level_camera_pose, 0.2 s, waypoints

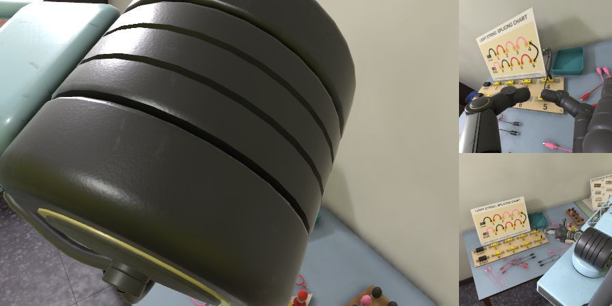R -9 576 576, 47 40 79, 66 44 -61, 18, tips 0 -21 158, 30 125 157, 0 20 160, -30 125 157. Base. Camera 751, 5 61 79, 100 -9 0
R498644394547540579566544439018t500500500i500500500m500500500r500500500 B500500500

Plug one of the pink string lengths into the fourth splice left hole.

R496643392541554573550554432018t500499500r500501500
